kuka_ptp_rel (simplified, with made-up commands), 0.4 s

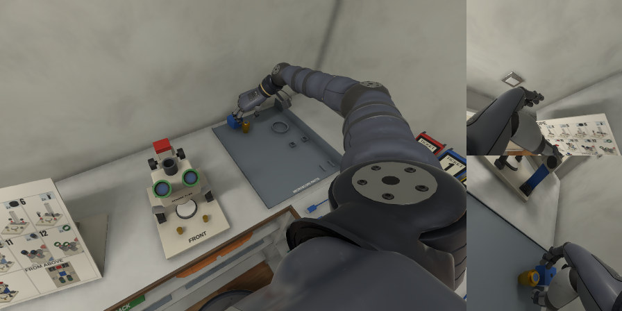R joints 60 64 -72 53 125 -59 -100, 576 -515 84, 23 -11 -97, 40 92 -1, 46, tips 15 16 124, 24 77 125, 6 77 125, -10 40 66, -21 39 60. L joints 103 47 -70 104 75 -96 54, 550 200 444, 0 0 -100, -100 0 0, 96, tips 15 12 123, 21 -106 124, 4 -106 125, -13 -107 122, -28 -104 102. Torso joints 737. Base. Head -40 50. Camera 108 -50 644, 49 -41 -77, -64 -76 0

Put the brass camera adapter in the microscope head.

R: PTP_REL {A1 -3.06, A2 -2.96, A3 1.26, A4 -4.41, A5 1.09, A6 0.92, A7 -3.74}
L: PTP_REL {A1 0.01, A2 0.04, A3 0.02, A4 0.06, A5 0.02, A6 -0.01, A7 0.02}
